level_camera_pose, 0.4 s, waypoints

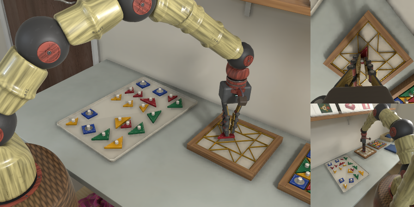R 260 767 992, 0 100 0, 99 0 13, 10. Base. Camera 832, 0 56 83, 100 -1 0
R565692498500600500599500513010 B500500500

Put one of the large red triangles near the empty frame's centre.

R565696498500600500599500512007
